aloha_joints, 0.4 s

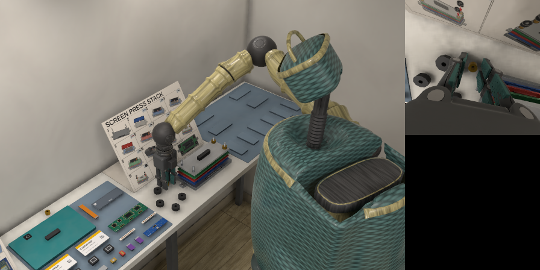R joints 108 2 62 104 103 61 76, 577 212 18, 0 -1 -100, 31 -95 0, 32. Torso joints 644. Base. Camera -717 855 1306, 68 -43 -59, -52 -85 1
[1.876, 0.040, 1.086, 1.814, 1.793, 1.060, 1.328, 0.28, 0.644, 0.000, 0.000, 0.000]

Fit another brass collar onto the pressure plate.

[1.876, 0.040, 1.087, 1.813, 1.794, 1.060, 1.327, 0.07, 0.644, 0.000, 0.000, 0.000]
